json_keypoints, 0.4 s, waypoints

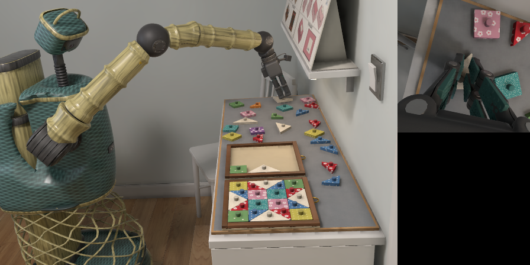R 890 260 47, 34 3 -94, 9 -100 0, 12. Base. Camera 904 -1588 629, -19 91 -37, 98 17 -9
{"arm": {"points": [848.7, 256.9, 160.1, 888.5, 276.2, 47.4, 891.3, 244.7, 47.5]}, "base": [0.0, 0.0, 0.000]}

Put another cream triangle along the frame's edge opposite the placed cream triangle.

{"arm": {"points": [844.3, 224.2, 195.9, 884.2, 240.3, 83.4, 886.9, 220.5, 83.3]}}
